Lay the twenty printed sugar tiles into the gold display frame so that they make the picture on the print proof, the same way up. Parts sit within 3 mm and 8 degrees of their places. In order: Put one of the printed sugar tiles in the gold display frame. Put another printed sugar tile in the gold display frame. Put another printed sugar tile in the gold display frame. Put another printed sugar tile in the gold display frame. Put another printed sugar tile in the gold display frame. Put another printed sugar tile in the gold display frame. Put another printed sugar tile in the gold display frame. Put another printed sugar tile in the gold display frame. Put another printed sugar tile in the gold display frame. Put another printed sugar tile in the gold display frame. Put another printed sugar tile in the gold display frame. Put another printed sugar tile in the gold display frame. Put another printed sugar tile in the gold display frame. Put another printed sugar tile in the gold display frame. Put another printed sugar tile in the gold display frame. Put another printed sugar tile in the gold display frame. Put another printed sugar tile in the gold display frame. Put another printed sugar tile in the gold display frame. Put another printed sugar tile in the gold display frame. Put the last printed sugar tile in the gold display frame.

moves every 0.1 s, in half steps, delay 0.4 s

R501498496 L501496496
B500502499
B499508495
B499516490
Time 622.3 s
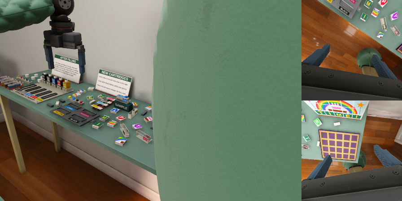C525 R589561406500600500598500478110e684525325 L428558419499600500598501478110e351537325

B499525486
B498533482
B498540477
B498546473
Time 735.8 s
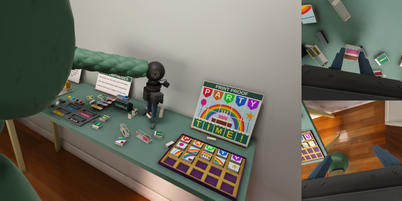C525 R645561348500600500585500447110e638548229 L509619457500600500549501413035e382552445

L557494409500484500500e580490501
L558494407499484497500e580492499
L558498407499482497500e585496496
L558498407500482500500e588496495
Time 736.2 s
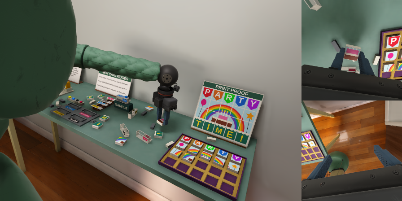C525 R645561348500600500585500447110e638548229 L521618438499600500560501420035e394548446

L560502408500484500500e593498493
L560512408500484500500e596502489
L558524407498482499500e597508487
L554520412498482499500
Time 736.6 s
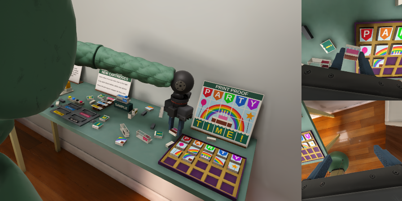C525 R645561348500600500585500447110e638548229 L533618419500600500570500428035e408545445

L550510419500482500500
L540504435501482498500
L531502451501484498500
L515500473499490497500
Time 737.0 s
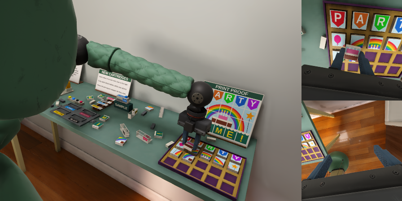C525 R645561348500600500585500447110e638548229 L546621400499600500578500437035e426544443

hold
hold
L497496501500500500500
L498498499
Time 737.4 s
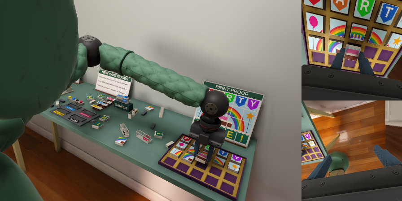C525 R645561348500600500585500447110e638547229 L554623388500600500585500447035e440544440

L498514499e513510498
L496530499
L496528499
L496518499500500500510
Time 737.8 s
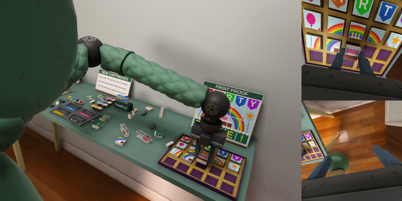C525 R645561348500600500585500447110e638547229 L554623388500600500585500447035e441544440

L498504499500500500504
hold
hold
hold
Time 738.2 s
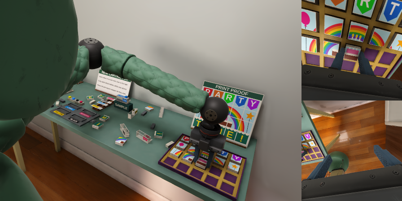C525 R645561348500600500585500447110e638547229 L554628388500600500585500447035e441546440

hold
L498470499
L494446500500502500500
L477452505500512500500
L456476513500526500508e463498509
L434492523500536500500e442508517
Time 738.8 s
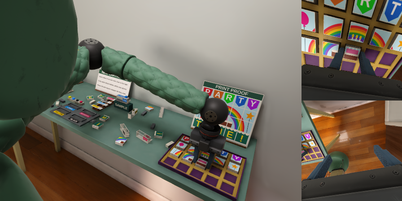C525 R645561348500600500585500447110e638547229 L554629388500600500585500447039e442546440

L419492528500540500500e427508518
L412488530500540500500
L412488530500540500500
L413488528500542500500
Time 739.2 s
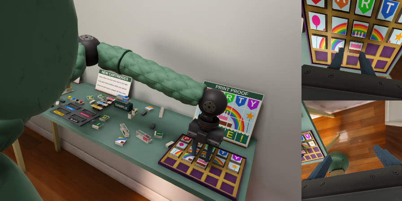C525 R645561348500600500585500447110e638548229 L550621389500600500580500440039e436543441

L415492529500542500500e415514510
L412496530500542500500e414512506
L414498531500540500500e413514503
L412498530500540500500e411522500
